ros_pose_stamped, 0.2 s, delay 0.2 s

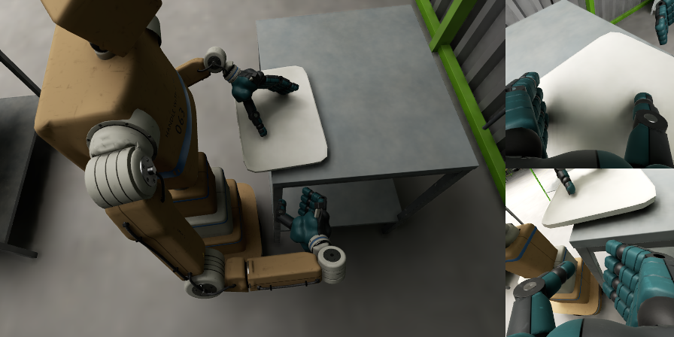R 387 -184 956, -19 83 -52, 96 5 -28, 52, tips 0 -40 180, 43 37 183, 14 37 183, -14 37 183, -43 37 183. L 370 165 1015, 68 -41 -61, -61 -78 -15, 156, tips 0 96 181, 43 -95 183, 14 -95 183, -14 -95 183, -43 -95 183. Camera 275 -513 1951, -1 43 -90, 99 -12 -7
right_pose: {position: {x: 0.3868, y: -0.1837, z: 0.9556}, orientation: {x: -0.647, y: -0.583, z: -0.238, w: 0.430}}
right_gripper: {position: 0.0518}
right_thumb: {thumb_x: 0.0000, thumb_y: -0.0402, thumb_z: 0.1805}
right_index: {index_x: 0.0427, index_y: 0.0374, index_z: 0.1832}
right_middle: {middle_x: 0.0142, middle_y: 0.0374, middle_z: 0.1832}
right_ring: {ring_x: -0.0142, ring_y: 0.0374, ring_z: 0.1832}
right_little: {little_x: -0.0427, little_y: 0.0374, little_z: 0.1832}
left_pose: {position: {x: 0.3703, y: 0.1651, z: 1.0146}, orientation: {x: 0.838, y: -0.323, z: 0.433, w: 0.076}}
left_gripper: {position: 0.1564}
left_thumb: {thumb_x: 0.0000, thumb_y: 0.0961, thumb_z: 0.1806}
left_index: {index_x: 0.0427, index_y: -0.0953, index_z: 0.1827}
left_middle: {middle_x: 0.0142, middle_y: -0.0953, middle_z: 0.1827}
left_ring: {ring_x: -0.0142, ring_y: -0.0953, ring_z: 0.1827}
left_little: {little_x: -0.0427, little_y: -0.0954, little_z: 0.1826}

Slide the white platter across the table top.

right_pose: {position: {x: 0.3875, y: -0.1830, z: 0.9555}, orientation: {x: -0.647, y: -0.584, z: -0.237, w: 0.429}}
right_gripper: {position: 0.0514}
right_thumb: {thumb_x: 0.0000, thumb_y: -0.0402, thumb_z: 0.1806}
right_index: {index_x: 0.0427, index_y: 0.0375, index_z: 0.1831}
right_middle: {middle_x: 0.0142, middle_y: 0.0375, middle_z: 0.1831}
right_ring: {ring_x: -0.0142, ring_y: 0.0375, ring_z: 0.1831}
right_little: {little_x: -0.0427, little_y: 0.0375, little_z: 0.1831}
left_pose: {position: {x: 0.3643, y: 0.1639, z: 0.9994}, orientation: {x: 0.841, y: -0.324, z: 0.427, w: 0.070}}
left_gripper: {position: 0.1504}
left_thumb: {thumb_x: 0.0000, thumb_y: 0.0952, thumb_z: 0.1810}
left_index: {index_x: 0.0427, index_y: -0.0934, index_z: 0.1834}
left_middle: {middle_x: 0.0142, middle_y: -0.0934, middle_z: 0.1834}
left_ring: {ring_x: -0.0142, ring_y: -0.0934, ring_z: 0.1834}
left_little: {little_x: -0.0427, little_y: -0.0793, little_z: 0.1887}
